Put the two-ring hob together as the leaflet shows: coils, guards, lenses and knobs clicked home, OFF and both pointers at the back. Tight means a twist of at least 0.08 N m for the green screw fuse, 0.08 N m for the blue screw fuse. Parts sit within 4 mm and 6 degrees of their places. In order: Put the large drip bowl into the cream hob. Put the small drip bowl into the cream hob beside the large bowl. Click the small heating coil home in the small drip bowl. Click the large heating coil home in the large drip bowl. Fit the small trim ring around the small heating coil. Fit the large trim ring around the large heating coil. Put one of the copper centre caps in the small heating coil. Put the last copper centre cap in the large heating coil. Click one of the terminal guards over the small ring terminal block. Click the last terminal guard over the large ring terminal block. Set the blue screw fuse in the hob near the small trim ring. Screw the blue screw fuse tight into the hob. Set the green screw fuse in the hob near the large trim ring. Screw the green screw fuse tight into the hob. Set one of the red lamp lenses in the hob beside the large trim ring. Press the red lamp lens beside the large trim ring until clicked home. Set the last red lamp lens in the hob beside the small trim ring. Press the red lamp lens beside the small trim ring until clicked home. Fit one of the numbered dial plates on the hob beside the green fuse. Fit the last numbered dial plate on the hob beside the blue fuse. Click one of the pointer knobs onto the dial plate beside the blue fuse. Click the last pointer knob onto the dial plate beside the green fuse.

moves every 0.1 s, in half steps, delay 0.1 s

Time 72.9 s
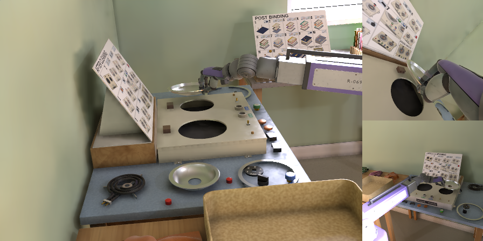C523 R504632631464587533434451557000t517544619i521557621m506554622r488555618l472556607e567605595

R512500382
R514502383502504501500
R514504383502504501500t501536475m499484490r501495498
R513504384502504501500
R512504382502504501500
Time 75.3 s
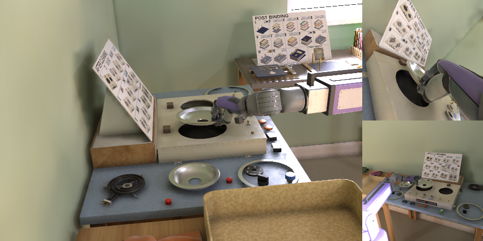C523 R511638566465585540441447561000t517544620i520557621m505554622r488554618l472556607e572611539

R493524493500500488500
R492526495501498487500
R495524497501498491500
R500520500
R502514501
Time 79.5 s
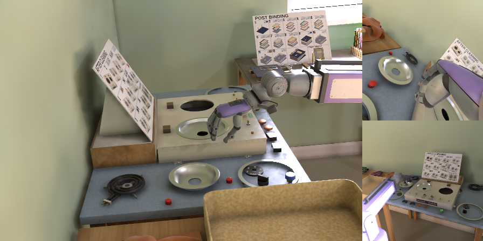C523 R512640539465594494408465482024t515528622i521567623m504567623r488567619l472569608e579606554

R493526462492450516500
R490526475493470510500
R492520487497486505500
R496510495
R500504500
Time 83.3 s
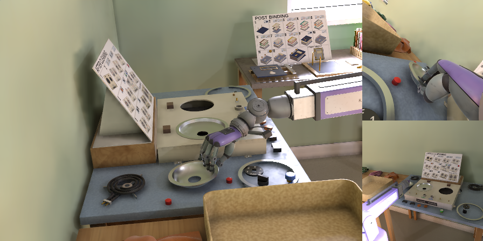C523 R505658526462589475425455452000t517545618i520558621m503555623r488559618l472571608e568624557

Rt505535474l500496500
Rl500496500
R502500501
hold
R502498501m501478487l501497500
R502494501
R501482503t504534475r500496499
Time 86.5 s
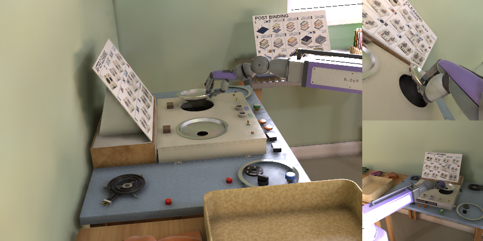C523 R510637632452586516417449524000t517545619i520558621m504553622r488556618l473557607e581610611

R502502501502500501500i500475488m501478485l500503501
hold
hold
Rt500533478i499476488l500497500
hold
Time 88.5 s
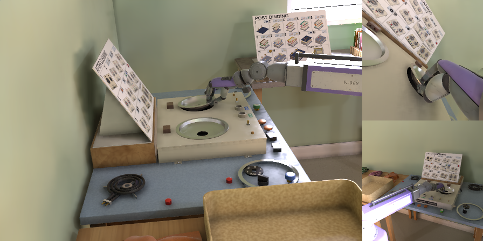C523 R511645632459589520413456521000t517544619i520557621m504553622r488555618l473555607e579613609

Rl500501500
R502500501
hold
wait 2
Rt499526484i500481492m501482489r500498499l500499500
R502498501500502500500t499509496i500494498m500494497r500499500
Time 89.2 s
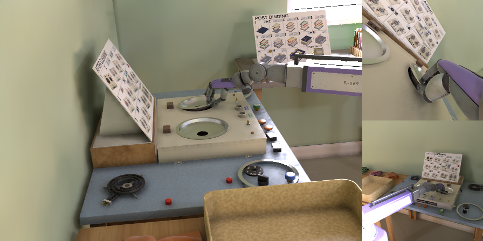C523 R510646632460589520413456521000t517544619i520557621m505553622r488555618l473555607e579614609

R503496499t500499500i501501500m500501500r500501500l500501500
hold
R503496499t500499500i501501500m501501500r500501500l500502500
R504496500r500501500l500502500
Rt499498499i500502500m500503499r500503500l500504500
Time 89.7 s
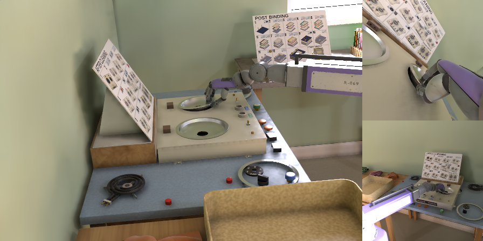C523 R511646631460589521413456521001t517542620i520560621m505555623r488557618l473556607e579614609

R504496500t499490501i501509501m500509500r500508500l500507500
R506496499t498486501i501515501m499512499r500509501l500509500
R506496499t498484502i501512501m500509500l500509500
R506492499t498485503i500505501l500507500
R507484500t498486503r500502501
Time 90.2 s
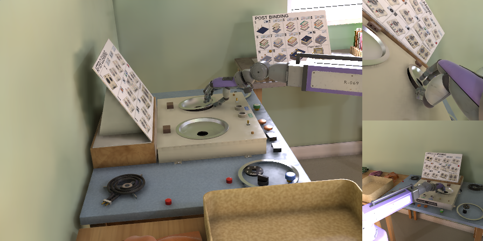C523 R512645631460589521413456521022t516533619i521573623m504567622r488566619l473566607e580613609

R511468498t498488503i500498500
R514454497i500498500m499500501r500501500
R514448497t500504501i500497500
R510452499t501507499
R506468499t501508499i500497500
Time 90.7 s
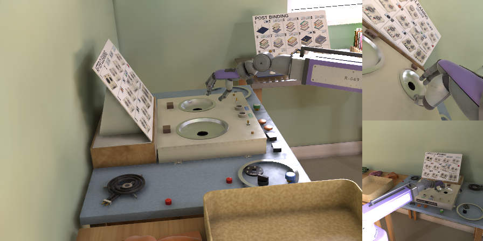C523 R514637631460589521413456521034t514520623i521571623m504567623r488568619l473569607e582607608

Ri500497500
hold
hold
hold
B504498500
B515492500
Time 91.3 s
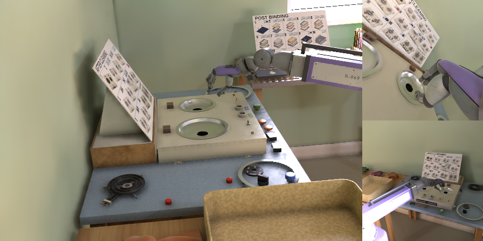C523 R515633630460589521413456521024t515528622i521567623m504567623r488568619l473569607e583604608

B529484500
B538478500
B539477500
B532481500
B518489500
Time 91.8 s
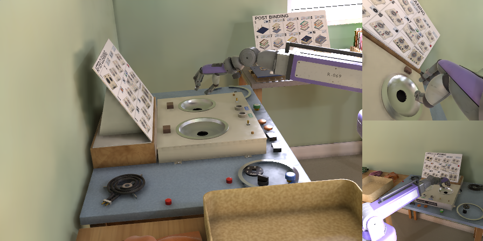C523 R501633640460589521413456521024t515528622i521567623m504567623r488568619l473569607e569604617

hold
hold
hold
hold
hold
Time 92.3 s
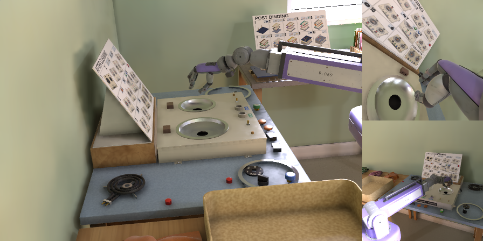C523 R497633643460589521413456521024t515528622i521567623m504567623r488568619l473569607e565604620

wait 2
Rt500499501i500502500m500499499
Rt500490502i499512500m501492495r500495498l500499500
Rt499477503i497525499m501482486r501483491l502488498
Rt500468500i496531496m502477476r503469474l506475487
Rt500471498i496525495m501480475r503470463l508468473
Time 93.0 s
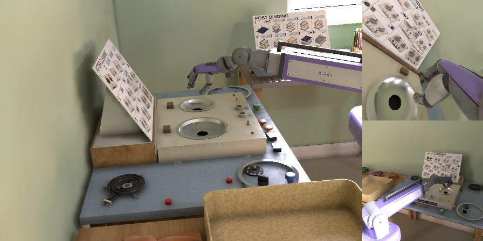C523 R497633643460589521413456521034t515519624i520578623m504559618r488562617l473567607e565604620

Rm501488479r502481472l506475470
Rm501493487r501495485l503489477
Rm501496492r501499497l502496487
Rr501499496l502499494
R500498488501496498500t500504500i499497501l502499496
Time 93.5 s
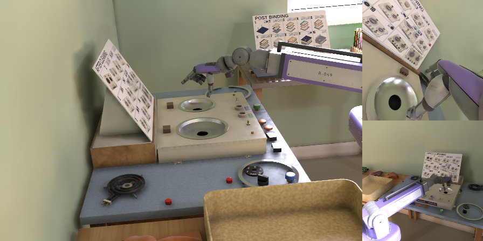C523 R497633643460589521413456521064t515491622i516603619m506537589r491533582l480534575e565604620

R499500468500492496500t500507500i499493502r500499496
R495500435501484491500t500510500i499490503
R490500398503474485500t500511500i500489503
R483500375504468483500t500511500i500490502
R477502363502464482500t500512500i500490502
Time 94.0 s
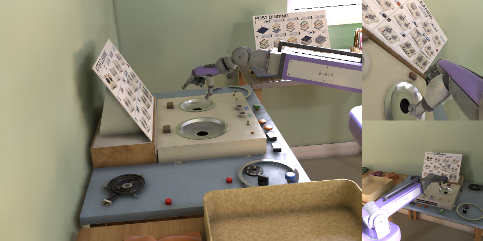C523 R496633631463591518409461511050t515500622i515594621m506536587r491532578l482533571e564602614

R469502361502462482500t500510500i500489501
R461502358500460481500t500508500i500489501
R454502361499462483500t500506500i500494500
R449502362498462484500t500504500i500497500
R442500365497462486500t500504500
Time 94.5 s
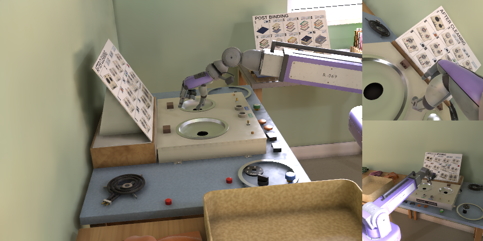C523 R489634599472595511405474484029t515513622i515579623m506536587r491531578l482533570e552597596

R438500367497462486500t500504500i500497500
R433502371496462488500t501503499i501492500m500500499
R428502372496464488500t502521494i503473495m500499496r500499496l501499497
R421506375495464490500t500498500i499500500m499500500r500500499l501500500
R417512377495466490500t500500501i500503500m500500501l500500501
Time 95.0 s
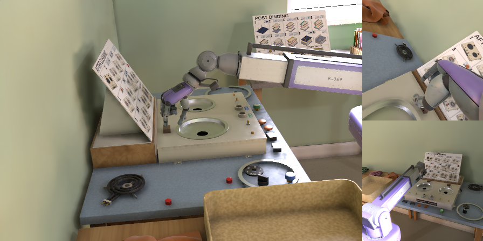C523 R473635562483598503413486452015t516522621i516568623m507536586r491531578l482532570e529594578

R417522385494468491500t499491503i498515502
R418534387494468491500r500500501
R424544401493472493500t500498500
R433550416493476496500
R452544445495484497500
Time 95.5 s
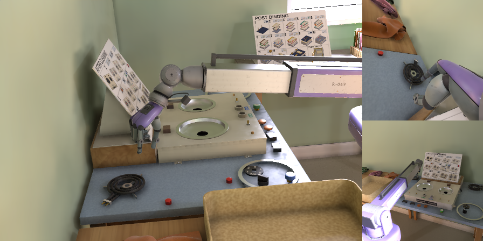C523 R454642532492600496429491430020t515521622i515575623m507536587r492531578l481532571e500597560

R475534469
R492518490497498501500
hold
hold
hold
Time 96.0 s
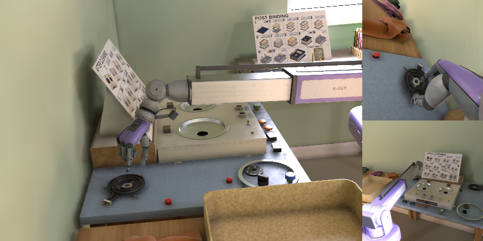C523 R447650524494600493434491425021t515520622i515575623m507536587r492531578l481532571e490604555

hold
hold
R502496504
hold
R502496504
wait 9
R501500503
R499512502
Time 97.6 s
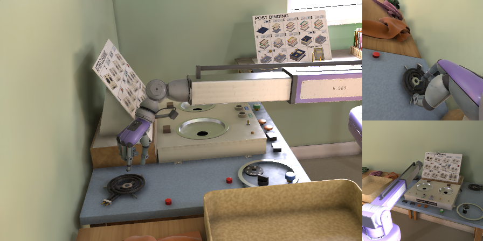C523 R447650525494600493434490425021t515520622i515575623m507536587r492531578l481532571e491604555

R499526502
R500538500500498500500
R500542500
R502532501
R502520501
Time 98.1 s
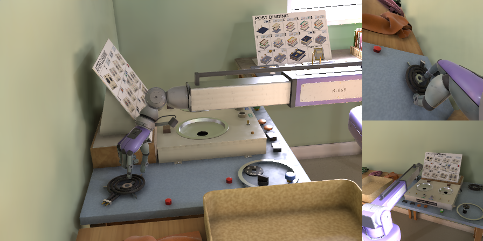C523 R446656524494600493435491425021t515520622i515575623m507536587r492531578l481532571e490611555

hold
R502502501
hold
Rt500504500i501489499
Rt500506500i501488499
Ri500493500
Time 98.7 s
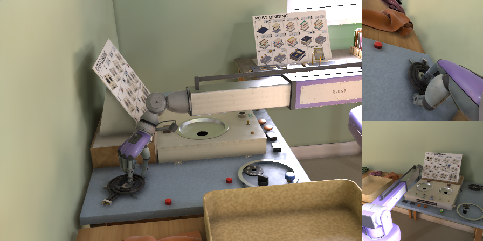C523 R446660524494600493435490425020t515520622i515575623m507536587r492531578l481532571e490613555

Rt500506499i501490499r500500499l501500500
Rt501521494i503477495m500499497r500499496l501500497
Rt503533488i506464489m500498496l502499496
Rt504537485i507460486m500498496r500499496
Ri507460486m500498496r500499496l502499496
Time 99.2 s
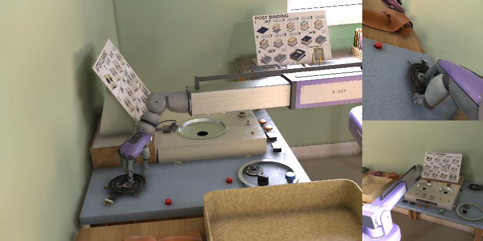C523 R446660524494600493435490425017t515522622i514572623m507535585r492531576l482532568e490613555

Rm500498496r500499496l502499496
Ri507459486m500498496r500499496
Rm500499496r500499496l501499496
Rm500499496r500499496l501500496
Rm500499496r500499496
Rt506535485m500499496r500499496l500500498
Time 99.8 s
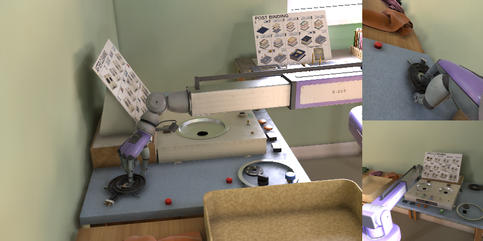C523 R446660524494600492435490425014t514523622i515572623m507532577r492529570l484530560e490613555

R502494501m500499496r500499496l500500498
R503490502
R509476508500502500500m500500497r500500497l500501499
R521460516500504500500
R543444530500508500500
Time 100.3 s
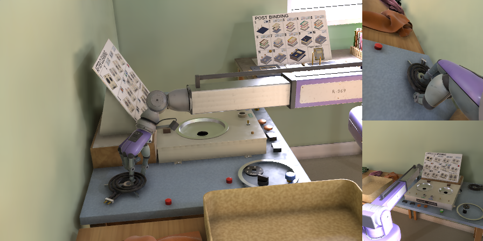C523 R447658525494600493434490425012t516523622i516570623m507531573r492528566l483530557e490612556

R560434544500510500500i506462486m500501498r500501498
R572430554500512500500
R579428558500512500500
R580430561500514500500
R578428563501514498500
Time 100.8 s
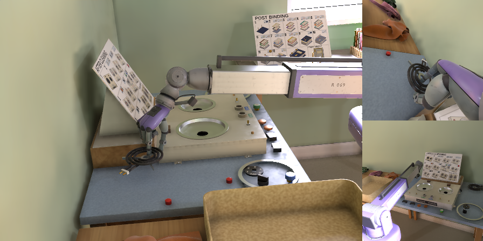C523 R463642537493600494428491432013t516522622i515569623m507532570r492529565l483531557e507599564

R579432566501516498500
R580442571500516500500
R583458575500518500500
R584474580500518500500
R582492584501520498500
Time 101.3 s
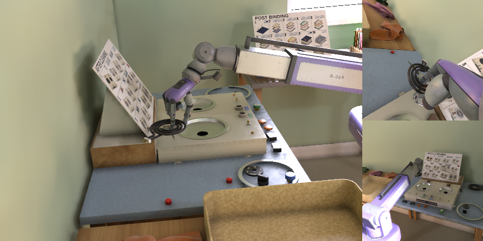C523 R481629552492600495419491442013t516522622i515569623m507532570r492529565l483531557e529587575

R581502588501520498500
R579506594501522498500
R576508597500522500500
R570508598500524500500
R565508602500524500500
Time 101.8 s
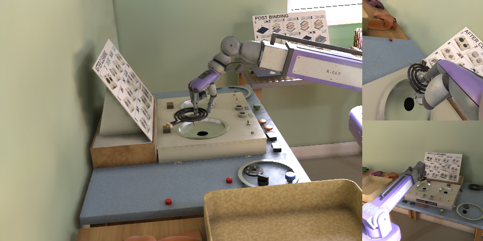C523 R502630577492600496409491459013t516522622i515569623m507532570r492529565l483531557e551588590

R557508606500526500500
R550508611503526499500
R536510617503528499500
R524510621502528501500
R520510620500528500500
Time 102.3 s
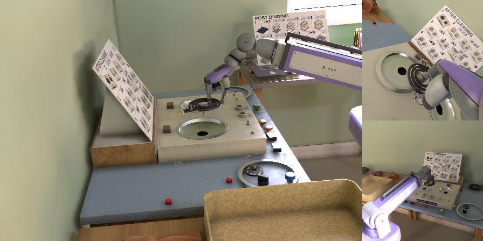C523 R514633604492600499402492480013t516522622i515569623m507532570r492529565l483531557e567591606

R521510618502530501500
R515512612502530501500
R506514609502528501500
R493520591502524501500
R483526570502518501500
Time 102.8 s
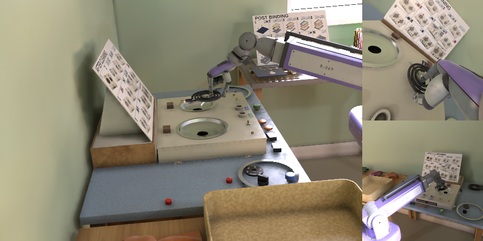C523 R516636632491600500400491504013t516522622i515569623m507532570r492529565l483531557e571594622

R482526539t503536484r499500498l501500500
R486520517502504501500
R493510503
hold
hold
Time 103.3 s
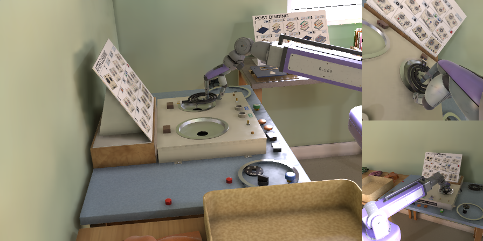C523 R513641639491600501401491510013t516522622i515569623m507532570r492529564l483531556e567598628

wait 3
R501498498
Rt502536485l500500501
R501498498
hold
hold
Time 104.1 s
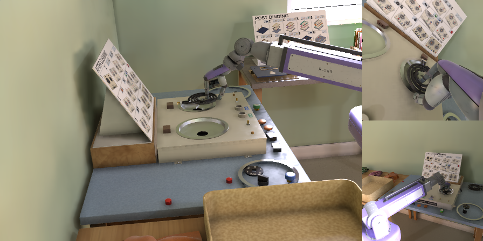C523 R513642639491600502401491510013t515522622i515569623m507532570r492529564l482531557e567599628

R496498500498500499500
R490500501495500497500
R484500502495500497500
R484500502496500495500
hold
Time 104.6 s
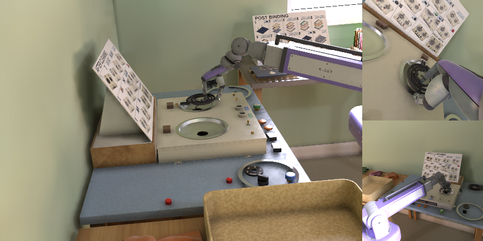C523 R511642639493600499401493510013t514522622i515569623m507532570r492529564l482531557e565598629

R496498500498500499500
hold
hold
hold
R500498500499504502500
R499498502496508502500t505536485
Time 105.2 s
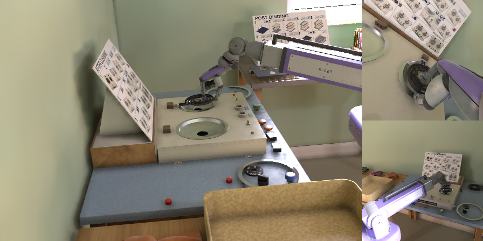C523 R510642639495600498401495510013t514522622i515569623m507532570r492529564l482531557e562598629

hold
R497496501
R496496500
R494498498
R496498500
